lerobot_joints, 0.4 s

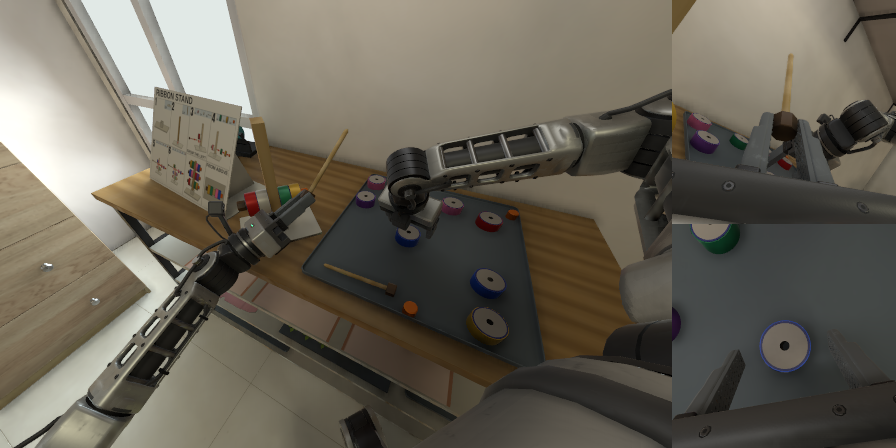R joints 107 63 -120 123 -117 89 123, 411 -347 62, 24 -44 -87, -88 -48 0, 83. L joints 32 13 -48 89 -37 27 -79, 471 -116 160, 26 -90 35, -91 -11 39, 22. Torso joints 336. Base. Head -23 42. Camera 117 -33 416, 69 -29 -67, -39 -92 0
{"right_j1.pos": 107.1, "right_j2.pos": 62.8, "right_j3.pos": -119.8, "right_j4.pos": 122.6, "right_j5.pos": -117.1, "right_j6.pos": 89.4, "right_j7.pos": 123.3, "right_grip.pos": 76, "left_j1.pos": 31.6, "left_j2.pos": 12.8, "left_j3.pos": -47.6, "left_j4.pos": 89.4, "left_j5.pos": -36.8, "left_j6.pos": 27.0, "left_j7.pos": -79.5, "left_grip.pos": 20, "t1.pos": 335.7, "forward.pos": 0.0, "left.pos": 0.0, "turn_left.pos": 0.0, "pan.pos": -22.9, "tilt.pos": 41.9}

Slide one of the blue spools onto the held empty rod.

{"right_j1.pos": 105.9, "right_j2.pos": 62.5, "right_j3.pos": -120.2, "right_j4.pos": 122.0, "right_j5.pos": -118.1, "right_j6.pos": 88.5, "right_j7.pos": 123.7, "right_grip.pos": 76, "left_j1.pos": 31.6, "left_j2.pos": 12.8, "left_j3.pos": -47.6, "left_j4.pos": 89.4, "left_j5.pos": -36.8, "left_j6.pos": 27.0, "left_j7.pos": -79.5, "left_grip.pos": 0, "t1.pos": 335.7, "forward.pos": -0.1, "left.pos": 0.0, "turn_left.pos": 0.0, "pan.pos": -22.9, "tilt.pos": 41.9}
